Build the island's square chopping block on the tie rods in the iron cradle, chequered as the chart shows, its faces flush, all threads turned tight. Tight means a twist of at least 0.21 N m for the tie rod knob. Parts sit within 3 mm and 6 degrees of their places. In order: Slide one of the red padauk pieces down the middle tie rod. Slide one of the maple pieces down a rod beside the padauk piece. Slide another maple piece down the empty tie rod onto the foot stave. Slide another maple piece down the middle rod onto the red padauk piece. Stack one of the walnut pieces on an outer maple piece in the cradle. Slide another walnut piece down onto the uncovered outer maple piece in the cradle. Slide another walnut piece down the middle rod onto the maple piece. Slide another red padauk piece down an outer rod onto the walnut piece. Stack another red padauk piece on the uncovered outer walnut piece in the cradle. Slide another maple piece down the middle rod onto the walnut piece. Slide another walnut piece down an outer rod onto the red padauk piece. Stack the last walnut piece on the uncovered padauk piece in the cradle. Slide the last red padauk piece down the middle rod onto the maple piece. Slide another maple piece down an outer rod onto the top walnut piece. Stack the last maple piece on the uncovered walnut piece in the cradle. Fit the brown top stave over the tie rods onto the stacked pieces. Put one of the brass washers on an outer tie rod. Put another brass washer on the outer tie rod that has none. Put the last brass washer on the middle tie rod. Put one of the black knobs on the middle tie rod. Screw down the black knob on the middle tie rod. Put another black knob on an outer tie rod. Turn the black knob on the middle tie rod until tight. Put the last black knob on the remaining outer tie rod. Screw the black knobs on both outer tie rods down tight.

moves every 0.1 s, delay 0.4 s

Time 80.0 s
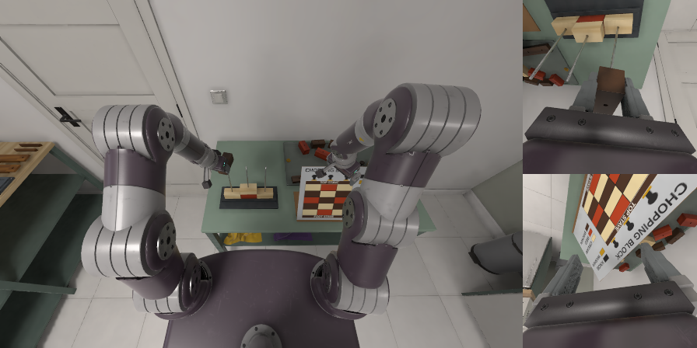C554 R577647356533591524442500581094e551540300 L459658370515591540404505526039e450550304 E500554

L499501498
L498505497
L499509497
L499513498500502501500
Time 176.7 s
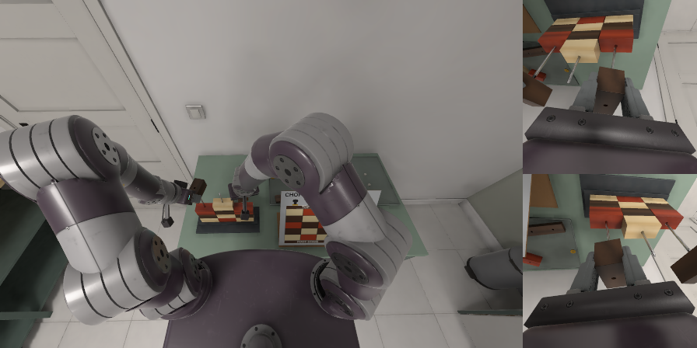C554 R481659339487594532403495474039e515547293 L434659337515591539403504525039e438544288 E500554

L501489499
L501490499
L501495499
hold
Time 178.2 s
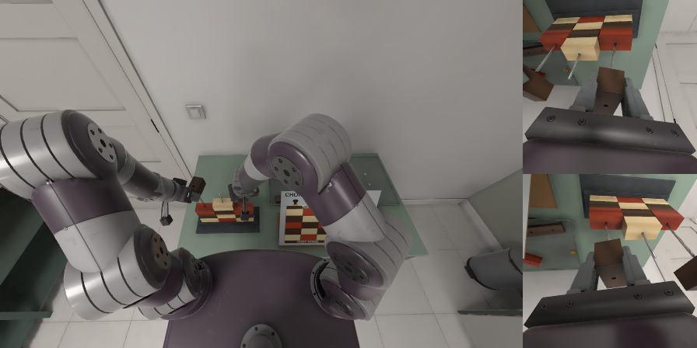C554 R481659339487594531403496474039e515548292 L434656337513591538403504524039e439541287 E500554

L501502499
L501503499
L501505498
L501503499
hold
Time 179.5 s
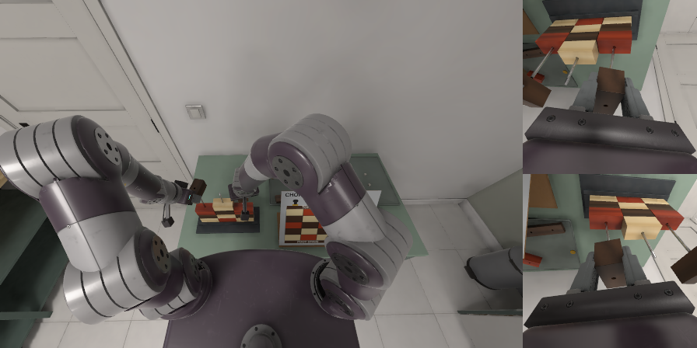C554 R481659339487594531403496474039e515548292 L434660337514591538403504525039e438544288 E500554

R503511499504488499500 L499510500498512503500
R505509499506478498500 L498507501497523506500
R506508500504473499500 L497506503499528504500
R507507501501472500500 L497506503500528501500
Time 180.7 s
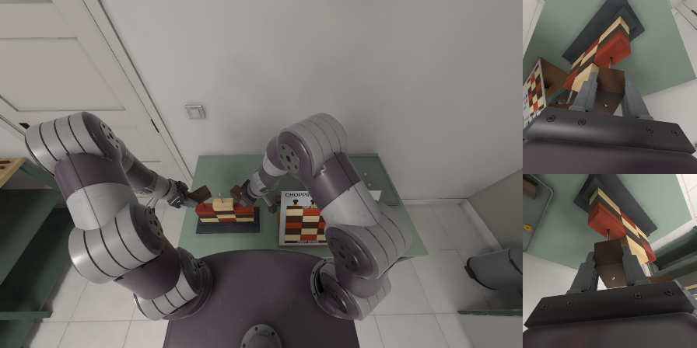C554 R484670341468593520445499416039e519554303 L430670340530593520444500583039e427554302 E500554

R503507502500484500500 L500507503500516501500
R503508499 L500507500
R502510498 L501510498
R502513497 L501513498
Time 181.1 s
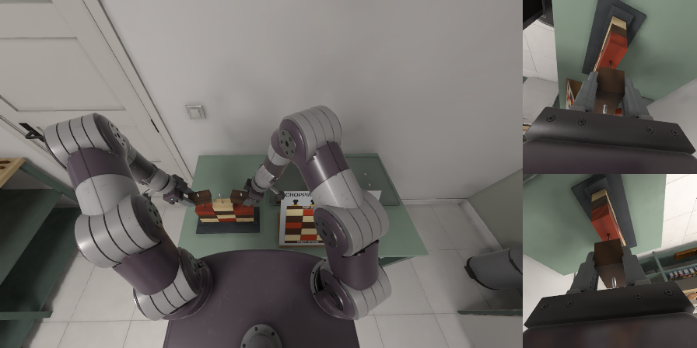C554 R485674343463593505486499401039e520558313 L428674343536593506485500599039e424559309 E500554

R502510498 L501509499
hold
hold
hold
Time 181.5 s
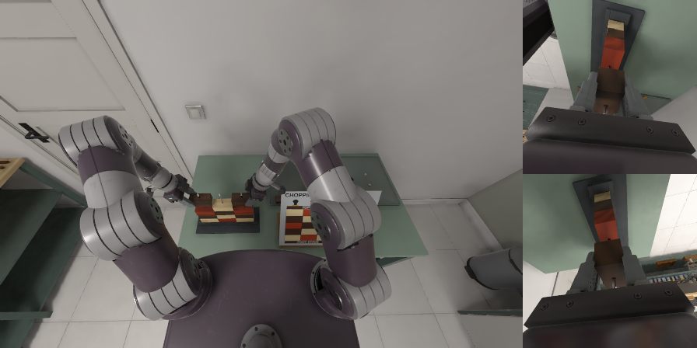C554 R486678344462593499500499400039e520562317 L428678343536593500499500600039e423563312 E500554

hold
hold
R501512499500500500500 L502512499
R501524499 L502523499500501499500
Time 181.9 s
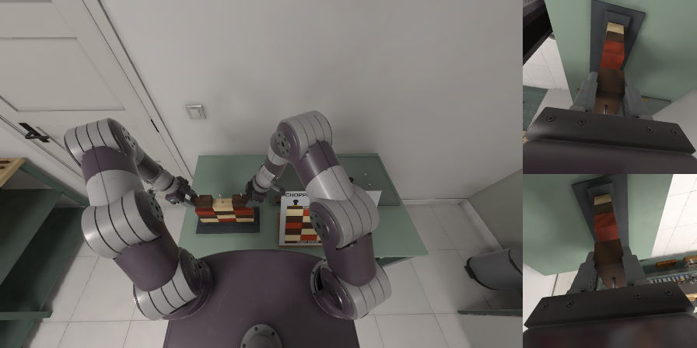C554 R486681344463593499500499400039e520564318 L428681343536593501499500600039e423565313 E500554

R500521499 L502520500
R500512499500500501517 L502512499500500500516
L502505498
R502500497
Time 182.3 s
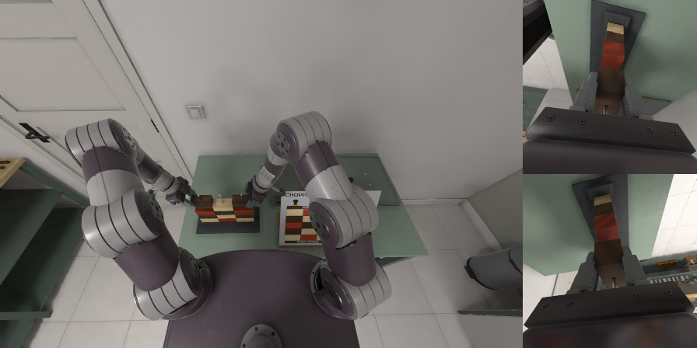C554 R486683345463593499500499400039e519566319 L428683344536593501499500600039e422567315 E500554

hold
hold
hold
hold
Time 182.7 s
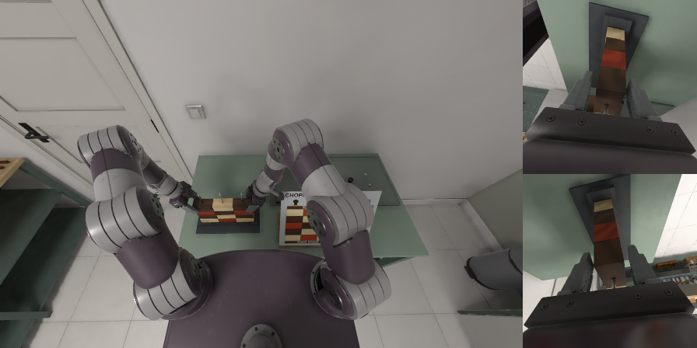C554 R485689344462592499500499400056e518572321 L429690343536593500499500600055e421572317 E500554

R501479499 L493477499
R504460500500501500500 L487456501501499501538
R515457504499508499500 L489458515502497503500
R528464509498516498500 L494472534503495504500
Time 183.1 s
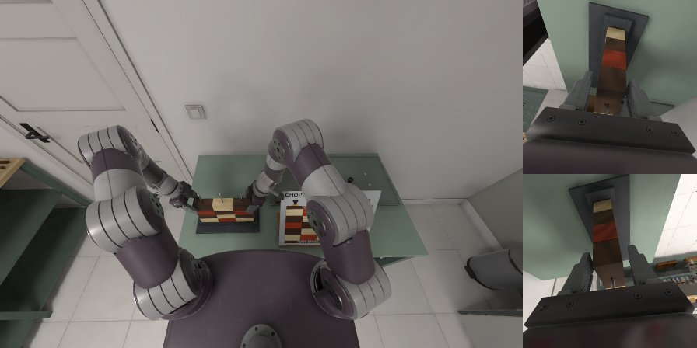C554 R485689344462592499500499400056e518572321 L428690344536593500499500600055e420573317 E500554

R542471516497524497500 L504489551505493505500
R552476521496530497500 L514502561506491506500
R556480520497533497500 L523510560507490505500
R558481517498534497500 L529515554507490503500
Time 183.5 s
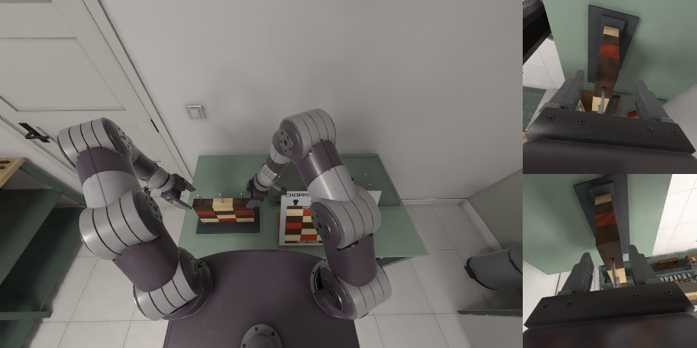C554 R487679345462593500498499400056e522561317 L425678345535594502498499600078e422563312 E500554

R559481513499535497500 L535518548507489501500
R560481512500536497500 L541520543506488499500
R560480512501536497500 L545523539506487498500
R559480512502536497500 L547525535505486497500
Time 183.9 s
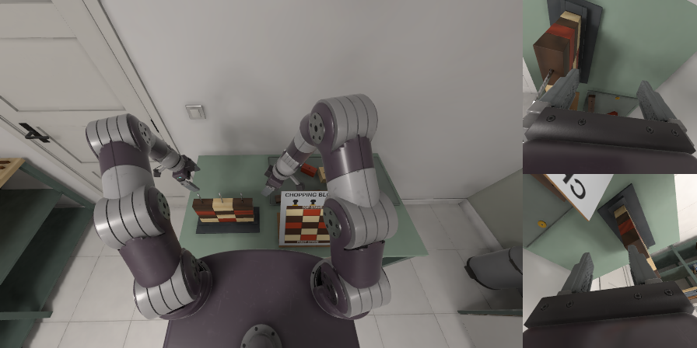C554 R508665353468594511454495411056e534551312 L429676371526596514485490598093e429568320 E500554

R553481511504533498500 L549527530504485495500
R546482509505528499500 L552529526504484493500
R534486505504520499500 L552529522503481491500
R522490502502514499500e503498496 L552529519502478489500e529535511
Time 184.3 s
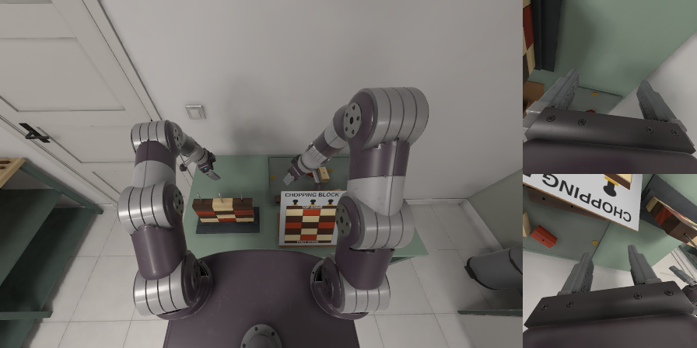C554 R534657359480595525415497447056e545544306 L446685391523594525468483593093e439579330 E500554

R511495500501507499500 L548526517501477487500
L542522514500478486500
L531515511500483488500
L519509507501488492500
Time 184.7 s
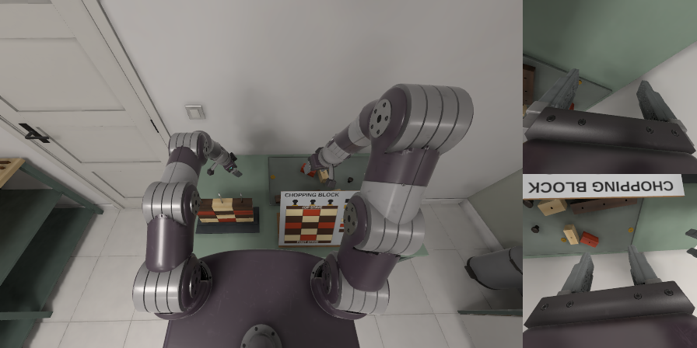C554 R553649363494593536401499485056e551540300 L468698403525591534444484582093e452594336 E500554

L509504503501493496500
hold
hold
hold
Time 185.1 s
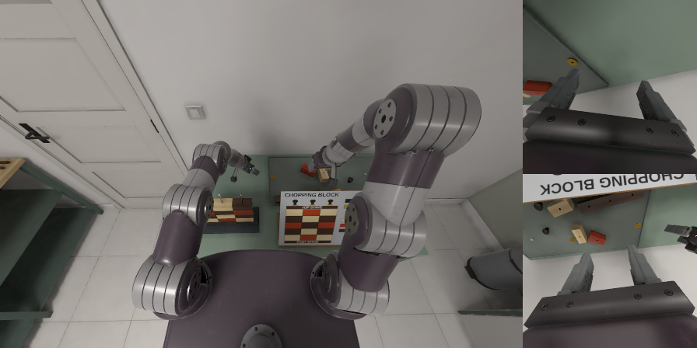C554 R556648364496593537400500491056e551540299 L485708408528587541422496562093e462607338 E500554

hold
L499499498
R499500499 L498499498
R498500499
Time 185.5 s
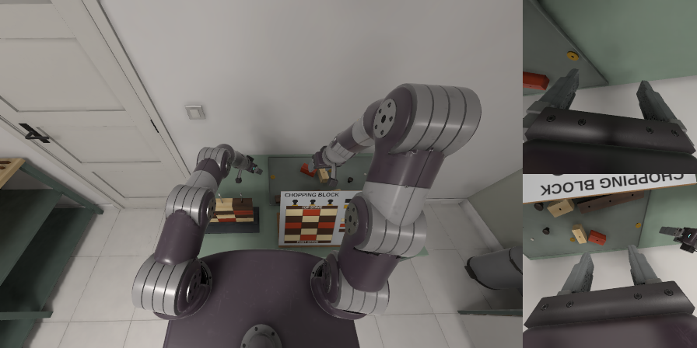C554 R556648364497593537400500491056e551540300 L489709410529585544417500555093e463609338 E500554

hold
L499500498
hold
L499499498
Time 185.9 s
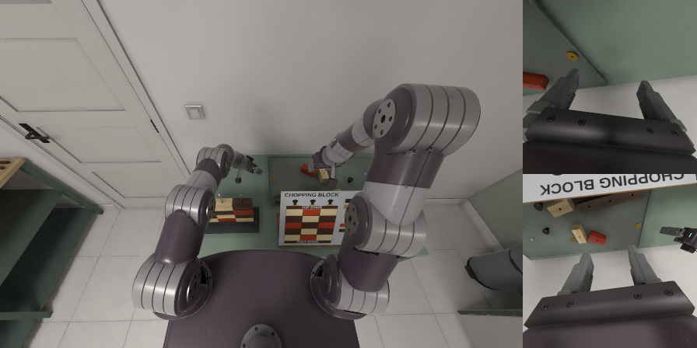C554 R556648364497593537400500491056e551540300 L489709410529585544417500556093e463609338 E500554

B501494500
B502484501
B503474501
B504464501
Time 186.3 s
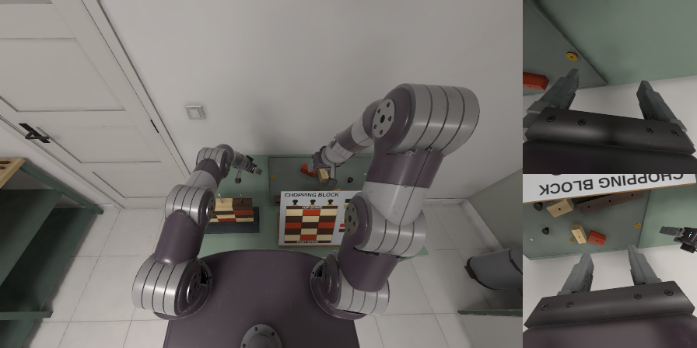C554 R555648364497593537400500491056e551540300 L489710410529585544417500556093e463609338 E500554

B505454501
B506446501
B507441502
B508437502
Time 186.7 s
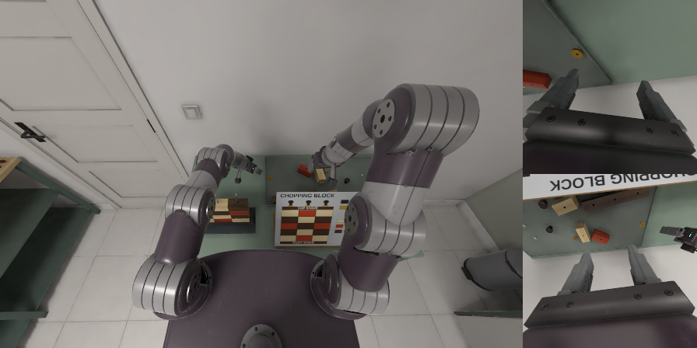C554 R556648364497593537400501491056e551540300 L490710410530585544417500556093e463609338 E500554

B508435502
B508435502
B507437502
B507441502
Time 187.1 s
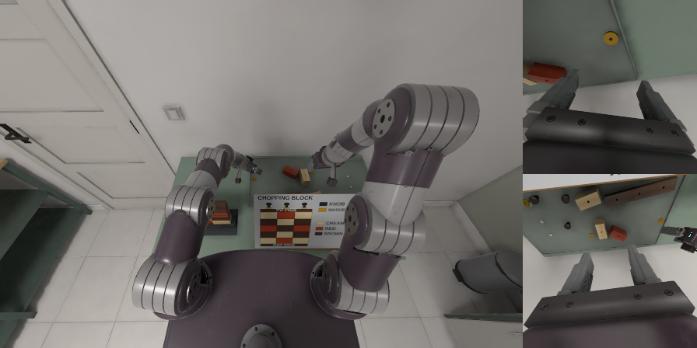C554 R555648364497593537400500491056e548540300 L489710410529585544417500556093e460609338 E500554

B506446501
B505454501
B504463501
B504473501
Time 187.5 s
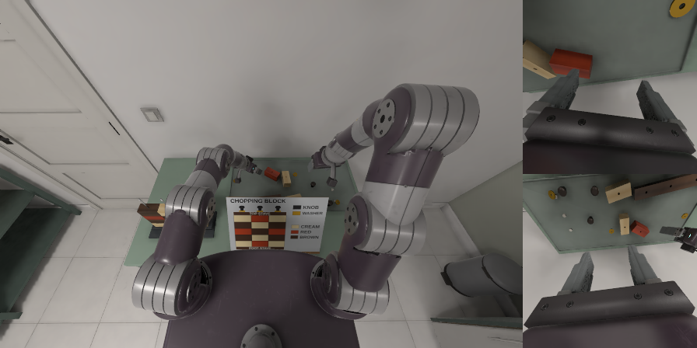C554 R555648364496593537400500491056e547540299 L488710410529585544417500556093e459609337 E500554

B502483501
B501493500
hold
hold
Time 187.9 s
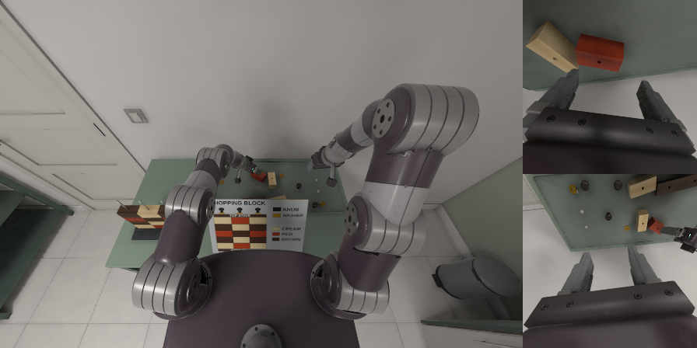C554 R554649364496593537400500491056e548540299 L487710410529585544417500556093e459609338 E500554

hold
hold
hold
hold
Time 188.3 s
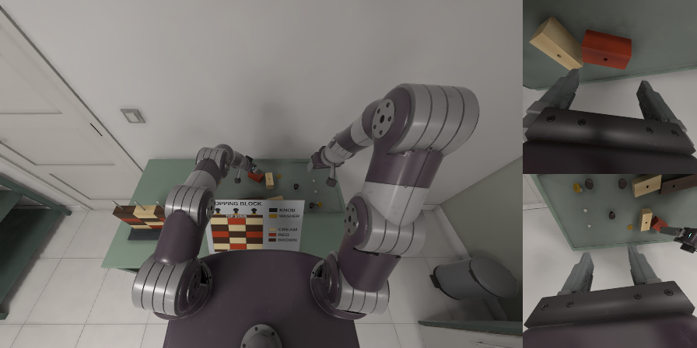C554 R555648364496593537400500491056e550540300 L488710410529585544417500555093e462609338 E500554

hold
hold
hold
hold
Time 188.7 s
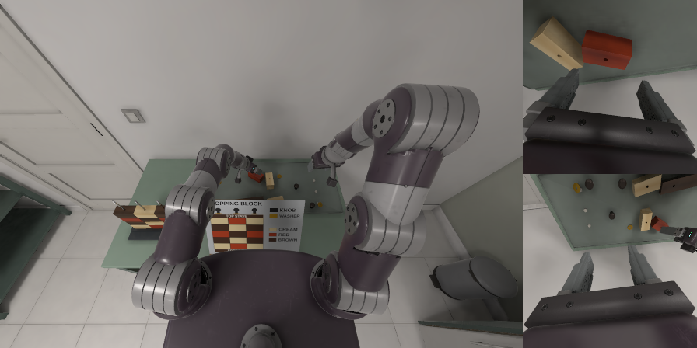C554 R555648364496593537400500491056e551540300 L488710410529585544417500556093e463609338 E500554

hold
hold
hold
L505507497
L510514496500501500500
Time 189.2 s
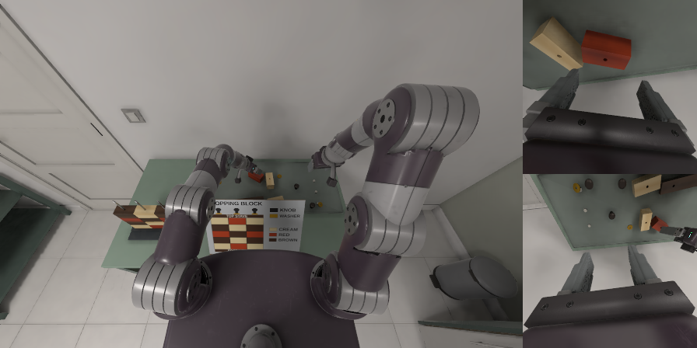C554 R555648364497593537400500491056e551540300 L489710410529585544417500556093e463609338 E500554

L510513496
L506508497
L503504497
hold
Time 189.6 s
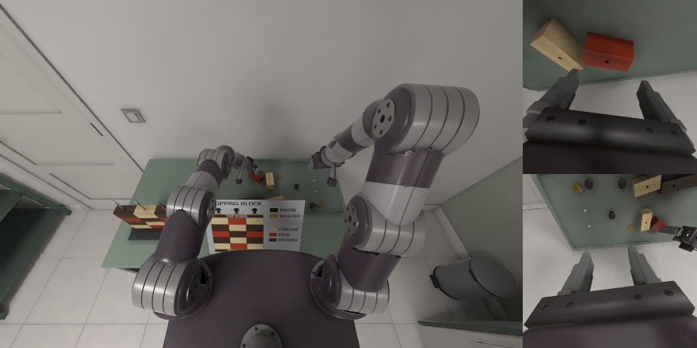C554 R555648364497593537400500491056e551540300 L490712409529585544417500556093e464610338 E500554

hold
hold
L496506498
L494515498
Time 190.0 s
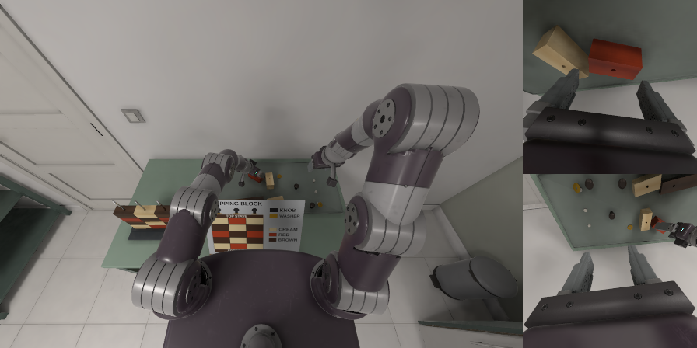C554 R555648364497593537400500491056e551540300 L493716409530585544417500556093e465615337 E500554

L495522498
L498524499
L499519498
L499511499
L500504499
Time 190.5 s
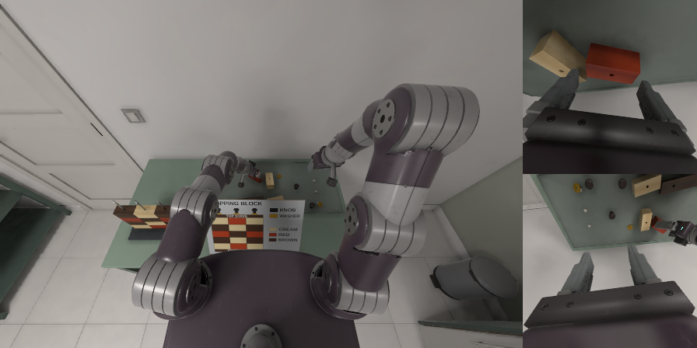C554 R555648364497593537400500491056e551540300 L491719408530585543417500556093e465618337 E500554

hold
hold
L499499499500500500460
L499499499500500500460
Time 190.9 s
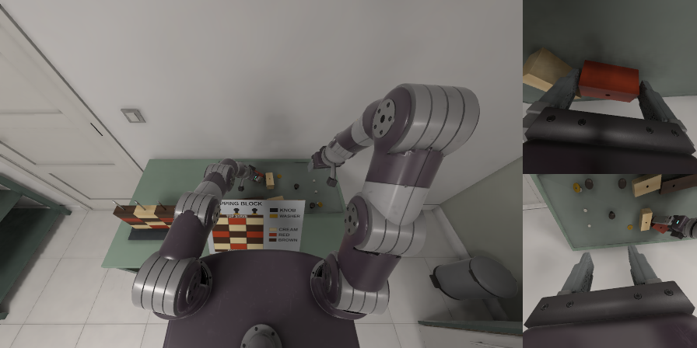C554 R555648364497593537400500491056e551540300 L491727408530585543417500556093e464627336 E500554

L499499498500500500460
L499499498501500499490
L500499498501500500490
L500499498500500500490
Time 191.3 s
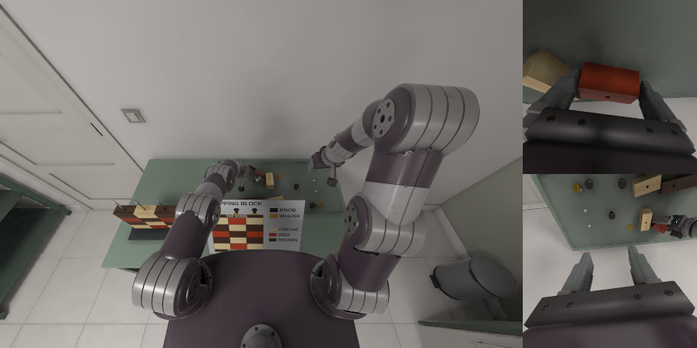C554 R555648364497593537400500491056e551540300 L491728409530585543417500556092e464628336 E500554

hold
L499499499
hold
hold
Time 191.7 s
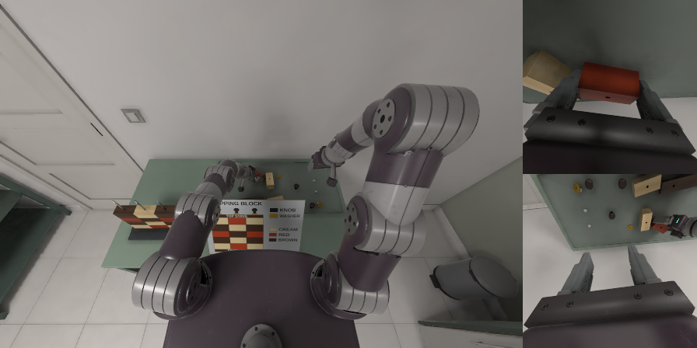C554 R555648364497593537400500491056e551540300 L491728409530585544417500556086e464628336 E500554

hold
R486508511502499502500 L499480498
R471517523503499503500 L497461498
R462526532503499503500 L485455494497498499500
R458535537504499503500 L471459489494494497500
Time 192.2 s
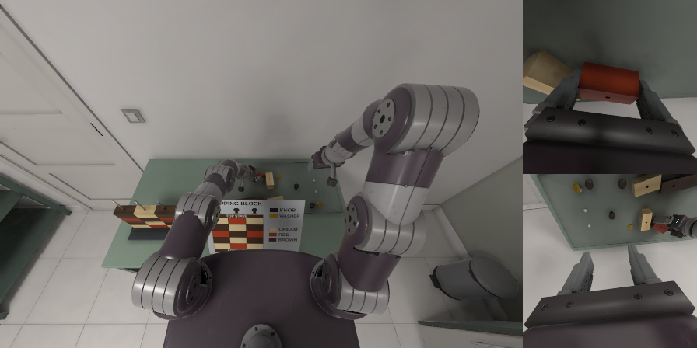C554 R555648364497593537400500491056e551540300 L491728409530585544417500556086e464628336 E500554

R459542537504500501500 L456465484493491496500
R463547533 L446471480492490495500
R468549526501501499500 L445475479493490495500
R472548522500501498500 L448478480494490496500
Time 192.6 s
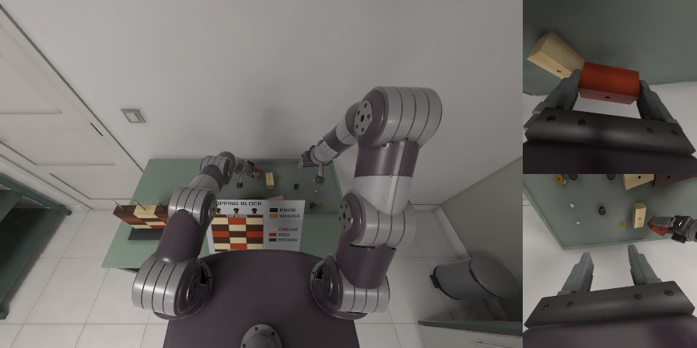C554 R545656373493592539401497490056e547547309 L488715408530585543417501555086e462614337 E500554

R476545518500501498500 L454480481495491497500
R479541513e489525511 L460482481496492498500e475477495
R480538510500500499500 L464482482497493499500
R479541508499500499500 L460480480498493499500
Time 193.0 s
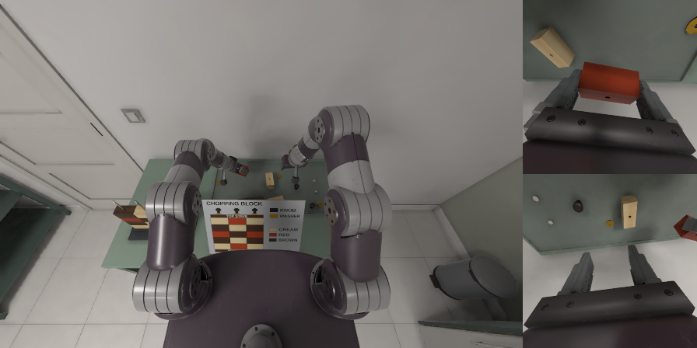C554 R531677387494591541400497490056e538566325 L468702401530587539410512542086e450597335 E500554

R478545506498500499500 L452476475498492498500
R481538505498500500500 L447473472499491498500
R487528503 L447473470500491499500e472477474
R493515503 L449472467500492501500
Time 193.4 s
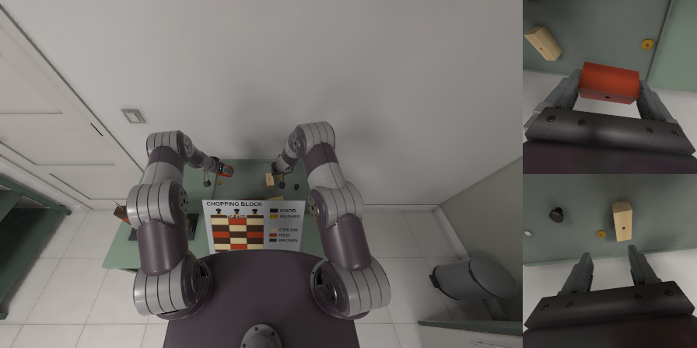C554 R521698393496591540400500491056e530585334 L449695394528588538406517529086e438587332 E500554

R498505501499500500500 L452472465500493502500
L453469465502493502500
L454471463502494502500
L455470461502495503500
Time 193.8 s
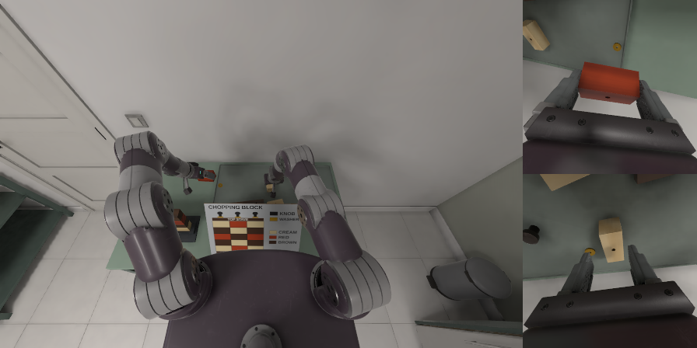C554 R514720394497592538400500492056e525609337 L430693385526588540404520518086e425583323 E500554

L457470459503495504500
L460469456504496505500
L464469454504497505500
L469472455504498505500
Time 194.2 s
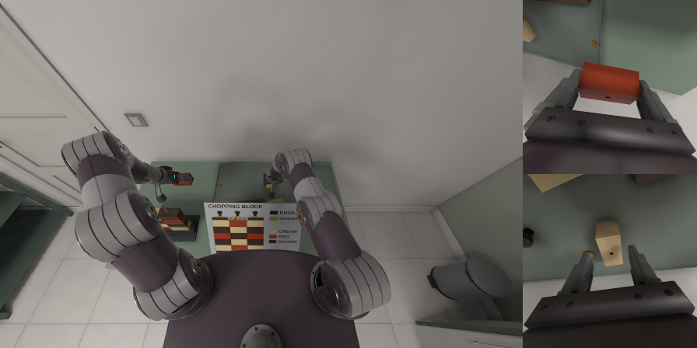C554 R513722395497593538400500492056e524610338 L405678369519587545402518507086e416570309 E500554

L474477458504498505500
L481486465503499504500
L488495475502500503500
L494500486501500502500
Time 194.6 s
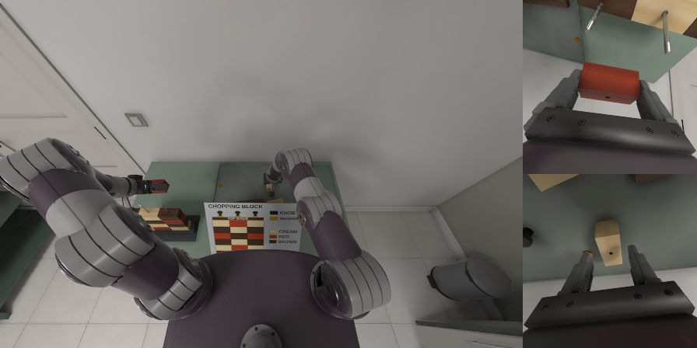C554 R513722395497593537400500492056e525610338 L387665350511585552401511502086e412560293 E500554

L498499494
hold
hold
hold
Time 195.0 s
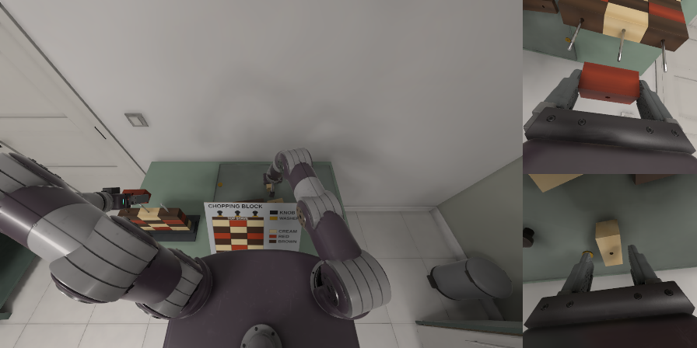C554 R513722395497593537400500492056e524610338 L377659336505583556400505501086e412556282 E500554

hold
L502499498
R502499498 L503499498
L503498499
hold
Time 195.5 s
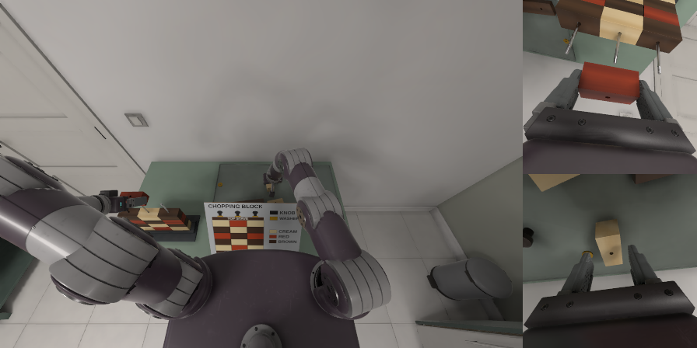C554 R513722395497593537400500492056e524610338 L377659334504583556400504501086e412556281 E500554

hold
hold
R500507499 L500503499e501506500
R499517500500501500500 L498507499500499501500
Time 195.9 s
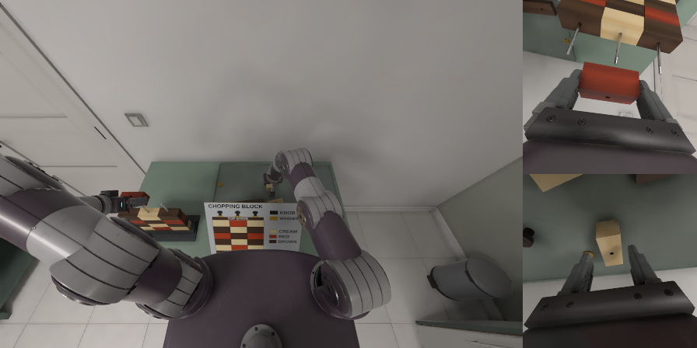C554 R513722395497593537400500492056e525610338 L377659334504583556400504501086e412556281 E500554

R500524500 L498508500
R501524500 L498507500499499500500
R501520499 L499506499
R501511500501500500460 L500503499
R501505500501500500460 L501504498
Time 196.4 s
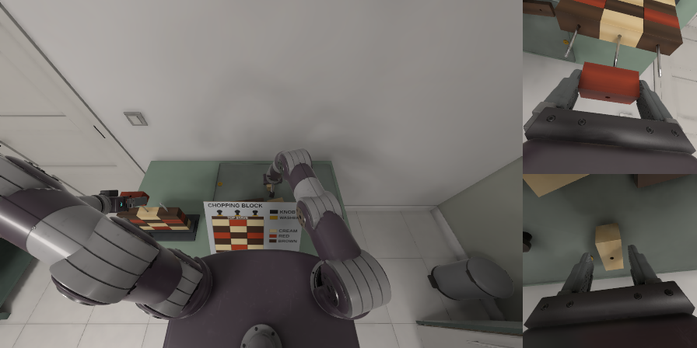C554 R513724395497593537400500492056e524612338 L377659335504583556400504500086e412556281 E500554

R501501499500500501460 L501505498
R501500499500500501490
R501500499500500500490 L502500499
R501500499500500500490
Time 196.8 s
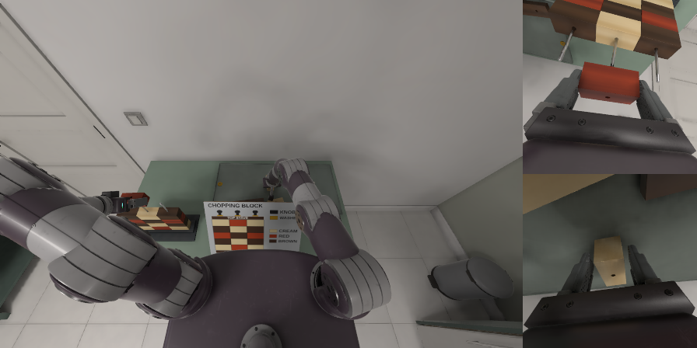C554 R513733396498593537400500492056e524621337 L376662335503583555400504500086e410558282 E500554

hold
hold
hold
R501480498 L500502498
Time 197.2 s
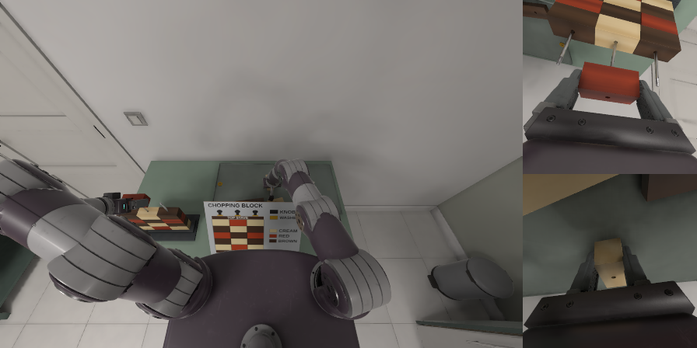C554 R513733396497593537400500492040e525622337 L376664335503583555400504500086e410560283 E500554

R501462498 L500505497
R500457498 L500508497
R501464497 L501512498500500501500
R501478497 L502518499498500503500
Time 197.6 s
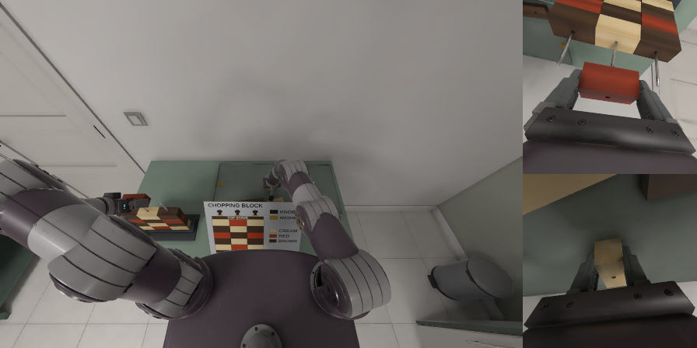C554 R513732396497593537400500492040e525622337 L376664335503583555400504500086e410560283 E500554

L503523501496500504500
R501498498 L503525500497500503500
L502524499499500502500
L501518498
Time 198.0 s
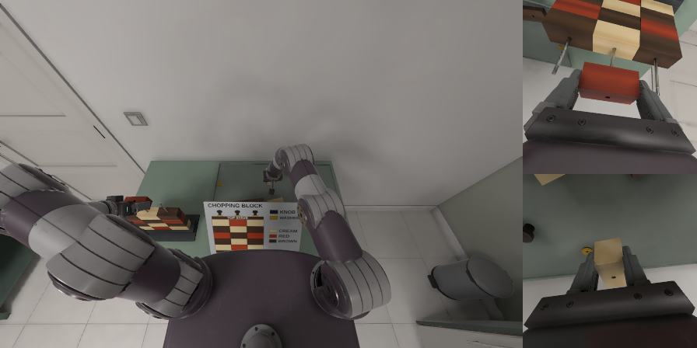C554 R513716396497593537400500492040e524606338 L376670334503584555400503500086e408563283 E500554

L501510498500500500510
L502504499
hold
L501499499
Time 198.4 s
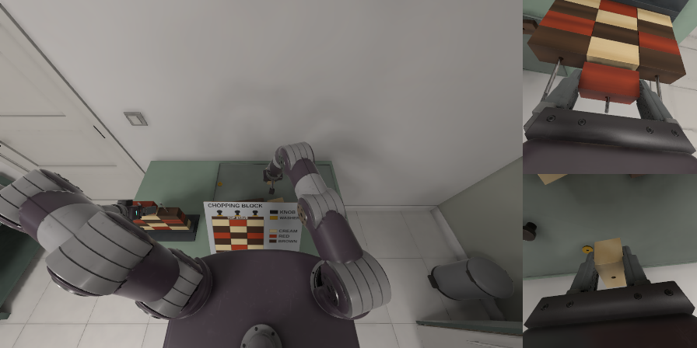C554 R513716395497593537400500492040e524604337 L376680335500585552400500500086e406570286 E500554

hold
hold
R509482495499500499500 L501486488
R518464490498499498500 L502474476
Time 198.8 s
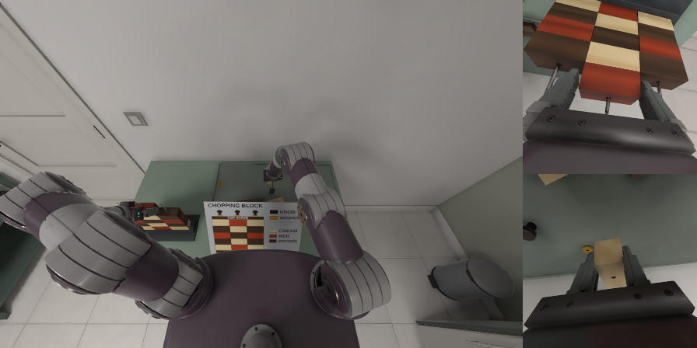C554 R513716396497593537400500492040e524604338 L376683335500586552400500500094e406573287 E500554

R527452481497498497500 L503469471
R533446475495498497500 L505469473500502501462
R537446471494498497500 L513469488501514503500
R537450469494497498500 L524471506502527505500
R537451468495496499500 L532475518501536506500
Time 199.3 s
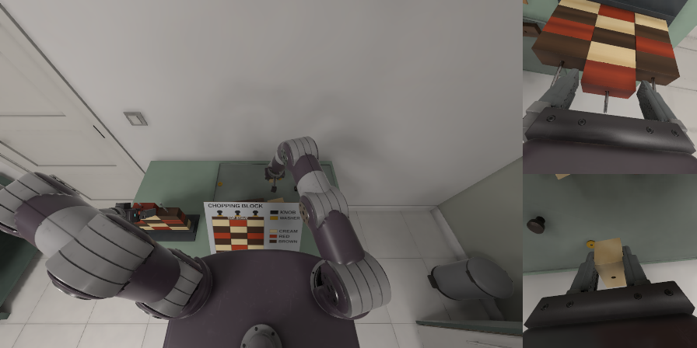C554 R517708394498593536400501492040e527596336 L376678330500585552400500500094e408568282 E500554

R538451466496496500500 L539480523501540507500
R537450465498496501500 L544487527500542507500
R535451466500495502500 L548495529499541506500
R530454471502495502500 L550506534497537505500e508503534
